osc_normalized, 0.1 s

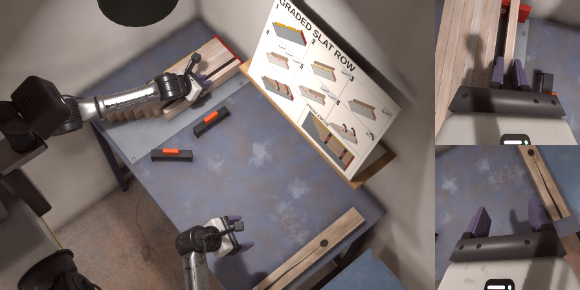R 489 -260 146, 76 -20 -62, -24 -97 0, 72. L 727 227 78, 76 1 -65, 1 -100 0, 16. Camera 170 -643 1800, 24 35 -91, 79 -61 -3

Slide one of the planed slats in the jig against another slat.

[0.000, 0.001, 0.000, 0.000, 0.000, 0.000, -0.54, 0.004, 0.000, -0.021, 0.000, 0.000, 0.000, 0.84]
